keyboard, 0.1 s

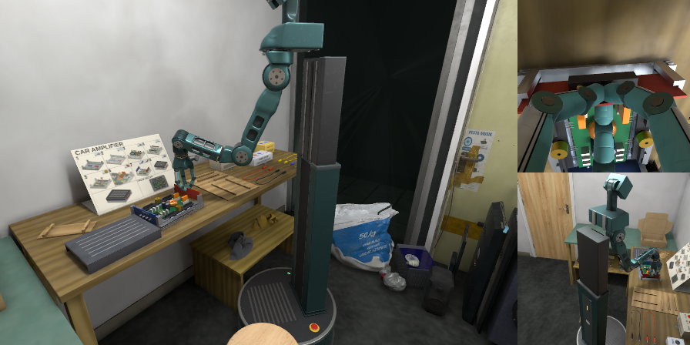R -340 509 1151, 9 99 -11, 45 -14 -88, 0, tips 0 -7 151, 6 3 152, -9 5 152. Base. Camera 1422, 0 35 94, 100 0 0

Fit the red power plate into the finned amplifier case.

> f4
